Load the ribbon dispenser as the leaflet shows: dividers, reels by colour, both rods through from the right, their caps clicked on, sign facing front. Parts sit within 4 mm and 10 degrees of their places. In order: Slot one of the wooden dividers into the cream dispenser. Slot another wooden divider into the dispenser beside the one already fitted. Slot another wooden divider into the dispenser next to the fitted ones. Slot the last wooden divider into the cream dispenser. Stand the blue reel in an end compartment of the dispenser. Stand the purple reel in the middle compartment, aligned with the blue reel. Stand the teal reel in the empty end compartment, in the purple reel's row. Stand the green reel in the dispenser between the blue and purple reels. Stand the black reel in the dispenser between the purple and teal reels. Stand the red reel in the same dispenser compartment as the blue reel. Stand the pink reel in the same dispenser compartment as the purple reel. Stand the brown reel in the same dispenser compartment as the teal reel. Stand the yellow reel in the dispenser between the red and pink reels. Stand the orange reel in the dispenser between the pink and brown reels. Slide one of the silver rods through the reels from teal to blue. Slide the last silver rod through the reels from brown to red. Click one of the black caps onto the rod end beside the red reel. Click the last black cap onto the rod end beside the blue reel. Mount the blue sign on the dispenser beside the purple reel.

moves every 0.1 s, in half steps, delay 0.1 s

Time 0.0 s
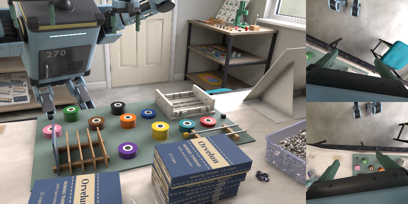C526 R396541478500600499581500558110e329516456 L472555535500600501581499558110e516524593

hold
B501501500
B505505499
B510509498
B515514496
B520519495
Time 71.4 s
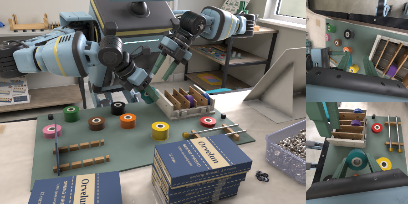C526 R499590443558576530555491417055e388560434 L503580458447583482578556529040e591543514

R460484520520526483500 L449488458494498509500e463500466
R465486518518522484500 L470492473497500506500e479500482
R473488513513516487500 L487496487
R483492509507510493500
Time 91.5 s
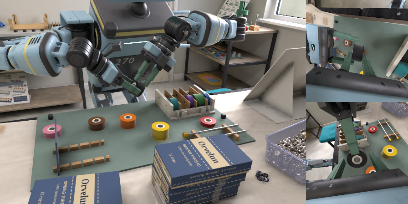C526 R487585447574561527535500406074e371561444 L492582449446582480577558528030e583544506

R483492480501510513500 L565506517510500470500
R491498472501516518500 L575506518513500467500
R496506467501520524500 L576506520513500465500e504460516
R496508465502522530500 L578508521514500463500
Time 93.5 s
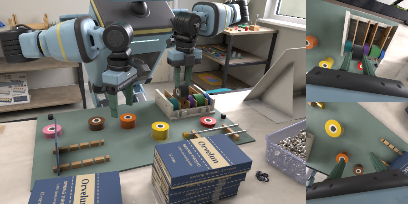C526 R480590413501600500458500409074e406547429 L530588459501600501594499535030e584530512

R500500500
hold
hold
L500502500
L500506500
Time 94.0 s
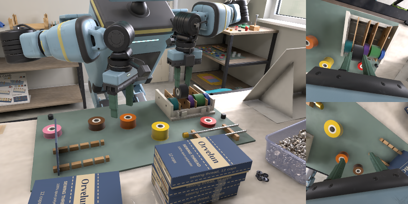C526 R480590413501600500458500409074e406547429 L530588459501600501594499535030e584530512

L500514500
L500522500
L500534500
L500542500
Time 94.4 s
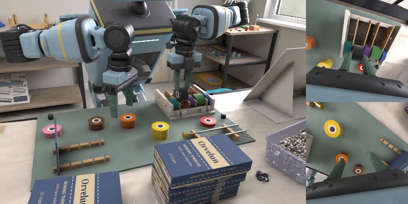C526 R480590413501600500458500409074e405547429 L530593459501600501594499535030e585532511

L500536500
L501524501500500500510
L500510500500500500506
L500504500
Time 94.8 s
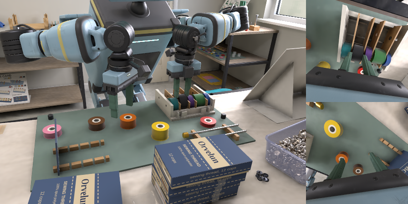C526 R480590413501600500458500409074e405547429 L530599459501600501594499535038e585535511

hold
R503502500 L500498500500500500494
R513502504 L500486500
R527504510e524492496 L501474501
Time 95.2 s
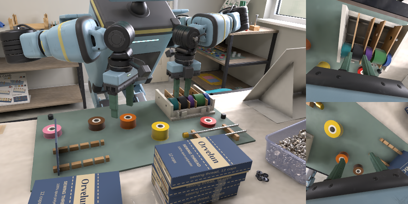C526 R481590413501600500458500409074e406547429 L530598459501600501594499535030e585536511

R555508518 L503470511497500506500e513482518
R579512528 L506472525494500511500
R596514534 L509476545493500521500
R605516536 L512480562490500530500
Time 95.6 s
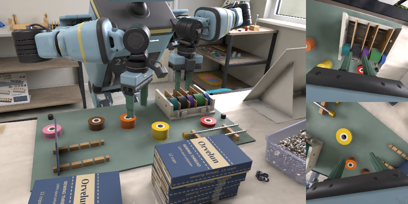C526 R497592418500600500458500409074e420547427 L530592464492600497593508535030e592533518

R608518539 L513482572489500534500
R606518538 L514482573489500534500
R605518536 L513484566489500531500
R603516538e602498525 L510488552492500525500
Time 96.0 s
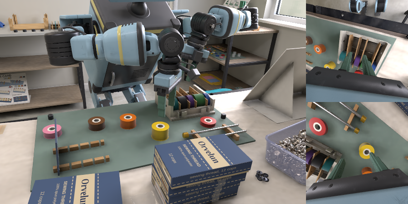C526 R520596427500600500458500409074e443548429 L533588480468594488588534533030e607540538

R603518538 L504492533496500516500
R605516536 L501496516499500507500
R598518535
R588514531 L501500501
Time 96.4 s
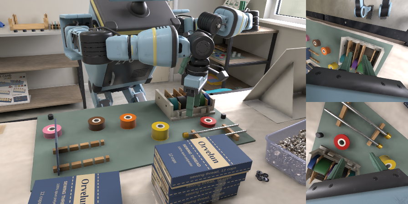C526 R539599434500600500458500409074e460548435 L534587484461591486585541532030e610542545

R564510521
R538506513
R517502506
hold
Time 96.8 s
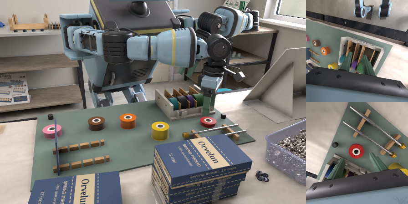C526 R551601439500600500458500409074e474550444 L534587484462591486586541532030e610542545

hold
hold
R501512499
R501526499
R501544499
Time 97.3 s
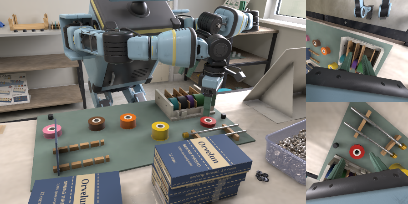C526 R552603438501600500458500409074e475551445 L534587484462591486586541532030e610542545

R501552499
R503546500
R503530500500500500493
R500516500
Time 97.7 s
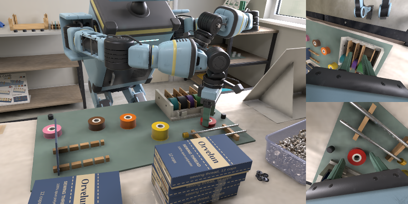C526 R552612438501600500458500409074e475556445 L534587484462591486586541532030e610542545

R500506500
R500500500500500500493
R500500500
R500500500500500500493
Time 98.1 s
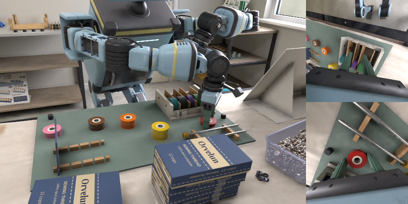C526 R552614438501600500458500409060e475557445 L534587484462591486586541532030e610542545

hold
R500500500500500500493
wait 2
R500486500
R500470500
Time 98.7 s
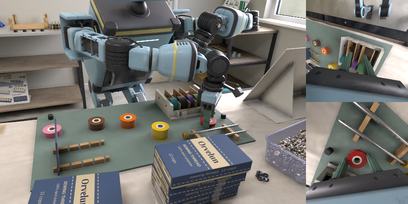C526 R552614438500600500458500409055e475556445 L534587484462591486586541532030e610542545

R496448499
R490436501501496496500
R475444503500490489500
R458464506499486482500
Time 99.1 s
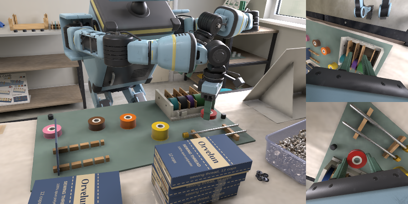C526 R551602439503600500460502408055e470550441 L534587484461591486586541532030e610542545

R439476507500482475500
R431482510500478472500
R426484512500476469500
R425484513500476469500 L499500499
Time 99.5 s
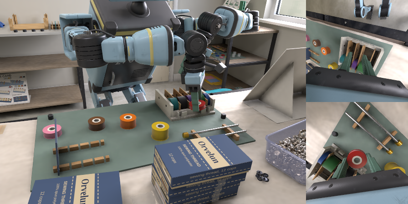C526 R537597440522598501475506403055e446551430 L534587484461591486585541532030e610542545

R424482512500476469500 L487498490500500503500
R425484510498474470500 L473494476499500504500
R425484510498474470500 L452488458497500508500e476488451
R425484510500476469500e376522509 L432484444497500511500
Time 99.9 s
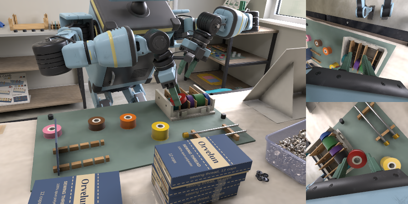C526 R521593443543590506495509401055e419557427 L530586481459590485585543531030e608541539

R425484510500476469500e376518520 L419482434497500511500
R426482512500474469500 L415480430494500511500
R425486513498474470500 L414482428494500514500
R426484512498476470500 L415480427494500514500
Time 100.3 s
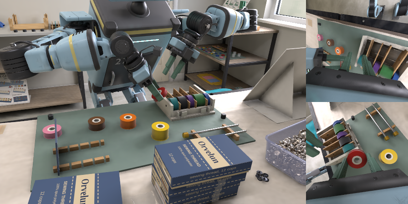C526 R507590445559579514513508401055e399560430 L515583468453587483581550530030e600539526

R431484510498478470500 L421482432496500513500
R438486509499480473500 L428484439494498511500
R456490507500484480500 L449488455494498509500
R473492504500490489500 L470492473497500506500
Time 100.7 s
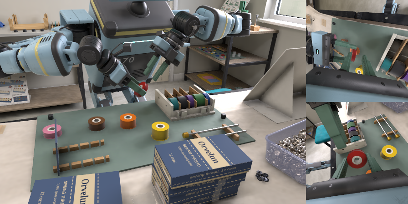C526 R490586447573564524531501405055e374563443 L496579452445581480576559528030e586541510

L489496489
R497500500500498497500
L500500500
hold
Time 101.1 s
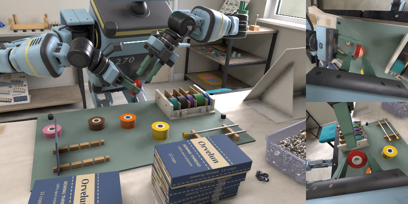C526 R488586448574561527535500406055e372563444 L494578450443580480575560528030e585542508

L499502499
L494508497e499496499
Re501496499 L489516494
L486520494
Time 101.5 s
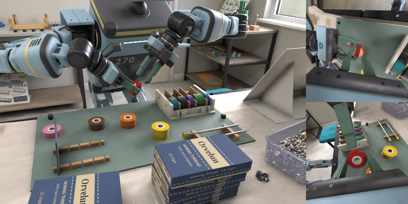C526 R488586448574561527535500406055e372564444 L493579449443580480575560528030e584542508

L486518494
L492514497
L499504499
hold
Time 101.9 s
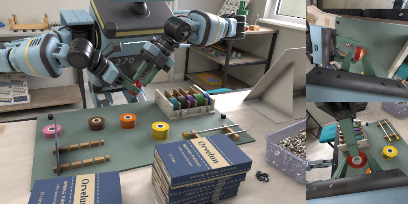C526 R488586448574561527535500406055e372563444 L490582448443580480575560528030e583543506

L500500500499500499493
hold
L499500501500500500493
L501500501500500500493
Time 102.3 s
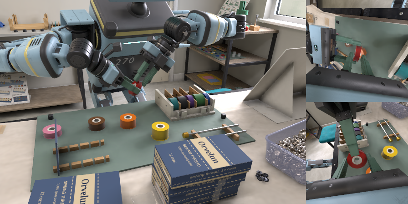C526 R488586448574561527535500406055e372563444 L491582448444580479575560528023e582542506

hold
L500500500500500500493
hold
hold
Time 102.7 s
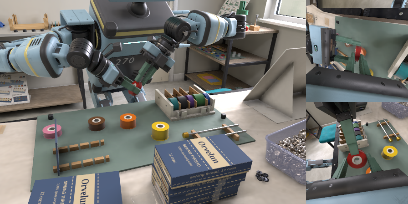C526 R488586448574561527535500406055e372563444 L491582448444580479575560528014e583542507

R500498500500500500519
L500500500500500500495
R500500500
hold
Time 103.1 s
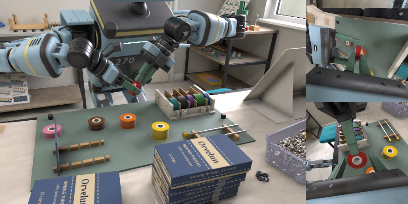C526 R488586448574561527535500406074e372563444 L491582448444580479575560528013e583542507

R497500500 L501500501
R492494497 L510500507501500499500
R482488493500500503500 L523502514503500494500
R470492487499500507500 L547502527506500486500
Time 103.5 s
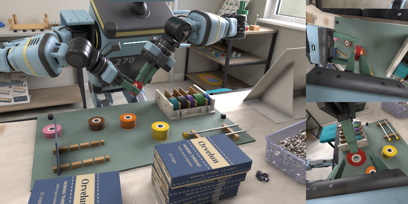C526 R486584447574562527535500406074e370562445 L493582450445581480576559528013e584542508

R459502482496500513500 L567504541507500479500
R441512475493500521500 L582504551508500475500
R424520466489500528500 L589506558511500472500e533464544
R415524461487500533500 L592504558513500470500
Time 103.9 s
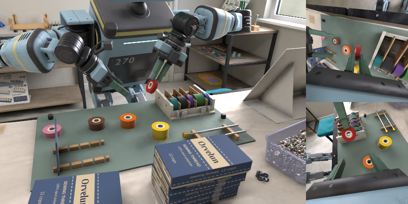C526 R474587441564573523534500406074e365560449 L509583460460591485585543532013e592536516

R411526459487500535500 L592504558513500470500
R409526458487500538500 L592506558511500469500
R411526459487500538500 L592504558511500469500e527472549
R409526458486500537500 L592504558511500472500e526476551
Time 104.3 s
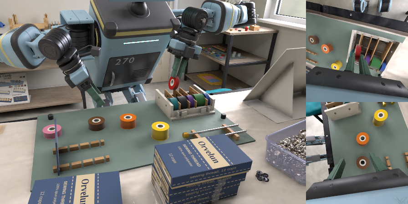C526 R457591433546587516534500406074e362558453 L527584471478597492591523534013e597533524

R408526459487500535500 L591504556511500472500e526486548
R408528459489500537500 L577504548510500476500e519486541
R411528459487500538500 L560504537508500480500e513490530
R415526461487500535500 L537514523506500486500
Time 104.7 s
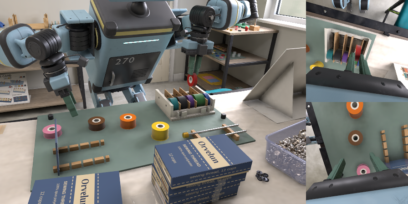C526 R435598423518598506534500406074e359557456 L545585483498600500594502535013e603528536

R425522465489498531500 L516520510
R446516475492500523500 L506516503
R467510485494500514500
R484504493 L500502500
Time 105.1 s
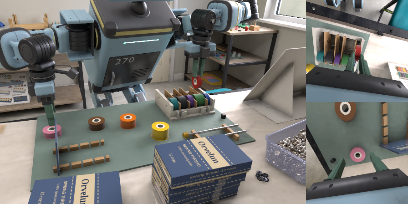C526 R423601417502600500535499406074e358557458 L548588485501600501594499535013e604530537

hold
hold
hold
R500510500 L500502500
R500524500 L499506501
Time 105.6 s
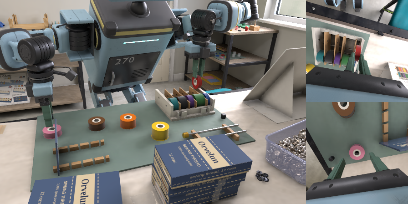C526 R423601417501600499535499406074e358557458 L548588485501600501594499535013e604530537

R500542500 L499516501
R501552501 L500528500
R501548501 L500542500
R500534500 L500548500
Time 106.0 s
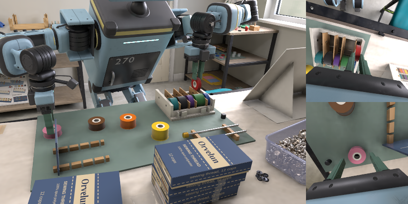C526 R423611417501600500535499406074e357558458 L547593485501600501594499535013e604533536

R500518500 L500540500
R500506500500500500493 L500526500500500500510
L500514500500500500506e500498500
R500500500500500500493 Le497492500
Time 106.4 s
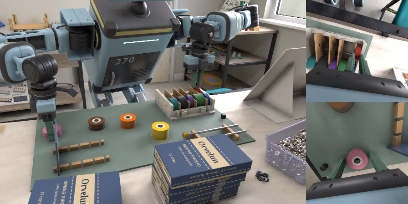C526 R423614417501600500535499406067e357558458 L547600485501600501594499535023e604536535

L500500500
R500498500500500500493
hold
R500500500500500500493
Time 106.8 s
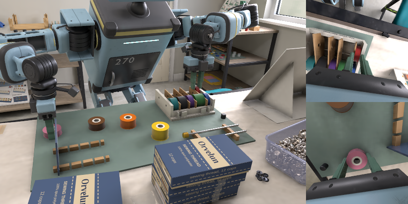C526 R423614417501600500535499406055e357558458 L547601485501600501594499535019e604535535

hold
hold
R500486500 L500486500500500500516
R501470501 L499474499
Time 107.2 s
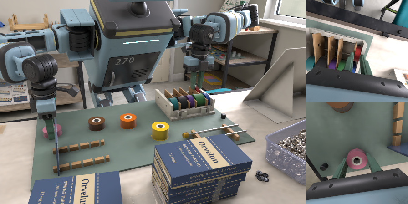C526 R423614417501600500535499406055e357558458 L547601485501600501594499535022e604535535

R507454504500500497500 L486468492499500504500
R518448507501500493500 L469470480496500510500
R544454518507500484500 L445472465493500518500
R567468529510500476500 L426472452492500525500
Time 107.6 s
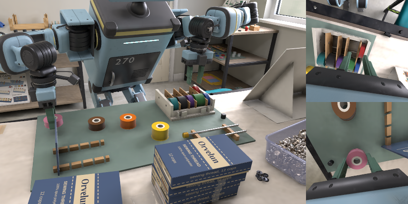C526 R428603419507600502535499406055e358557457 L541593481493600498593507535035e602533532

R585474537511500469500 L415472444492500528500e476502459
R596474542514500463500 L408470442490500530500
R601474546514500460500e513498484 L406470441489500531500
R601474546514500460500e516498484 L406470441487500533500
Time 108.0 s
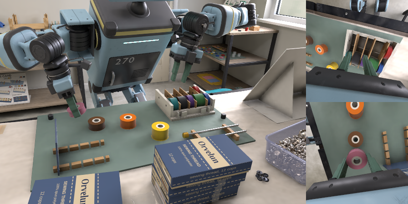C526 R447597429531594511535500406055e361558454 L522587468472596491590529534035e596535522

R602472545513500462500 L406470441487500533500
R602474545514500463500 L408470439489500531500
R602476545515500462500 L414472442489500528500e466516461
R599474545514500460500 L422476451489500525500
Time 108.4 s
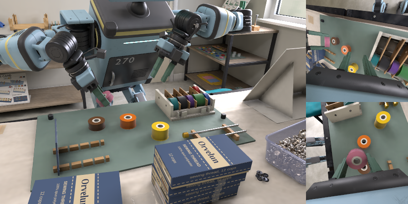C526 R469592439555581521535500406055e366560449 L502581455452586483581551530035e589539512

R593474542513500462500 L443482463492500520500
R585478537511500466500 L466488477494498514500
R562486528507500476500 L486494489
R538490518504502484500e516502490
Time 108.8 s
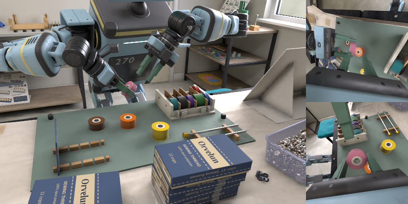C526 R485587446571565527535500406055e370563445 L494578450443580480575560528035e585541509

R520494508
hold
hold
hold
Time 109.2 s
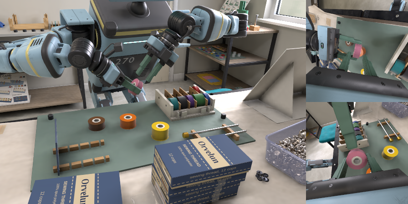C526 R489586448574562527534500406055e372563444 L494578449443580479574560528035e585541509

L493508499499502501500
L489516497
L487520496499500501500
L487518496
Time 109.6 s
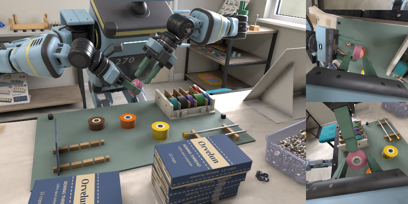C526 R489586448574562527534500406055e372563444 L492580449442579479574561527035e584543508

L492512497500500503500
hold
L500500500500500500500
L500498500500500500493
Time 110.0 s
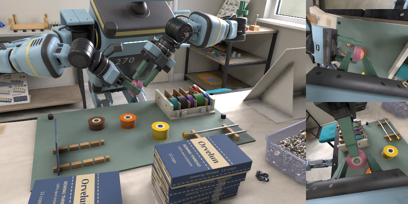C526 R489586448574562527534500406055e372563444 L491582449441578479573562527035e584544507

L500500500
L500500500500500500493
hold
L500500500500500500493
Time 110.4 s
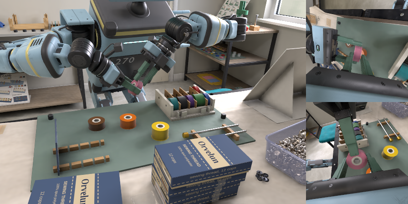C526 R489586448574562527534500406055e372563444 L490582449442578479573562527023e584544507

hold
L501500501500500500493
hold
R499500499501500499519
R499500499 L500500500500500500504
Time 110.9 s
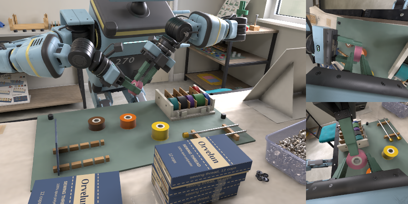C526 R489586448574562527535500406057e372563444 L491582449442578479573562527019e584544507

hold
hold
R499500501 L501500501
R490494499 L509500506501500496500
R483486494499500501500 L521502513504500490500
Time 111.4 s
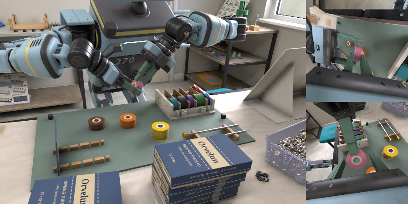C526 R488586448574561527535500406074e372563444 L491582449442579479574562527019e584544507

R477490489497500506500 L540504528507500482500e513470516
R473498487496500513500 L557504542508500475500e517458525
R470510485493500521500 L569504552511500469500e518454530
R466520480490500530500 L577508556513500465500
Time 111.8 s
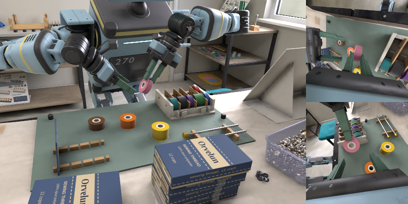C526 R482586445568569525534500406074e370561446 L503583458457589484583546531019e588537512

R460524477487500533500 L578506558514500463500
R456526476487500535500 L578508558514500463500
R456524476487500535500 L577506556514500463500
R457526475487500535500 L577506554513500465500e509464528
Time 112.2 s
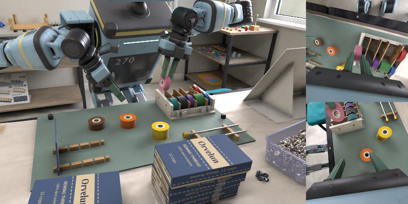C526 R474590440552584519534500406074e371560444 L517584468479597492591522534019e591531518

R457526475489500537500 L567504546513500470500
R456526476489500537500 L552506538510500476500
R456526476486500537500 L531514523507500484500
R459526476486500537500 L516520510503500492500
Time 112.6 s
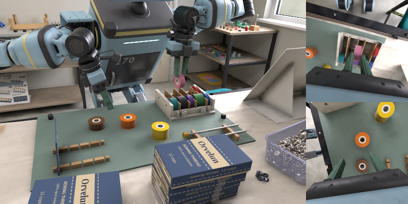C526 R464597434524597509534500406074e376559441 L531586478500600500594500535019e593525523

R460522477489500534500e518492487 L504516504
R466520480490500530500
R475516486493500521500 L500502500
R484510493494500514500
